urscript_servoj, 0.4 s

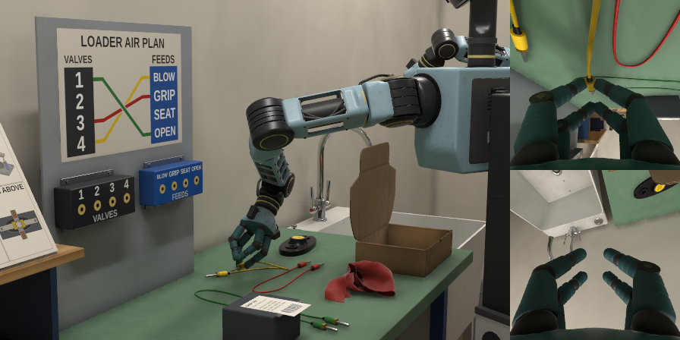R joints 106 59 -81 124 75 -80 -34, 511 -168 1317, 66 12 -74, -18 98 0, 21, tips 19 -19 131, 19 19 131, -19 19 131, -19 -19 131. L joints 73 68 -109 105 56 -95 69, 346 460 969, -23 60 -77, -93 -36 -1, 7, tips 19 6 130, 19 -18 130, -19 -5 130, -19 5 130. Torso joints 863. Base. Camera -1180 1343 1444, 85 -51 -15, -52 -86 0
servoj([1.8436, 1.0292, -1.4094, 2.1617, 1.3055, -1.4004, -0.5876]) # right
rq_move(206) # right
set_thumb([0.019, -0.019, 0.131]) # right
set_index([0.019, 0.019, 0.131]) # right
set_middle([-0.019, 0.019, 0.131]) # right
set_ring([-0.019, -0.019, 0.131]) # right
servoj([1.2716, 1.1894, -1.9028, 1.8339, 0.9755, -1.6605, 1.1975]) # left
rq_move(239) # left
set_thumb([0.019, 0.006, 0.130]) # left
set_index([0.019, -0.018, 0.130]) # left
set_middle([-0.019, -0.005, 0.130]) # left
set_ring([-0.019, 0.005, 0.130]) # left
set_torso([0.863])
set_base([0.000, 0.000, 0.0000])

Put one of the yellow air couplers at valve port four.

servoj([1.8431, 1.0285, -1.4103, 2.1610, 1.3040, -1.4004, -0.5876]) # right
rq_move(207) # right
servoj([1.2724, 1.4323, -1.9699, 2.0612, 0.6824, -1.5340, 0.9462]) # left
rq_move(255) # left
set_thumb([0.019, -0.004, 0.125]) # left
set_index([0.020, -0.001, 0.124]) # left
set_middle([-0.019, 0.008, 0.123]) # left
set_ring([-0.019, -0.008, 0.123]) # left
set_base([0.000, 0.000, -0.0002])
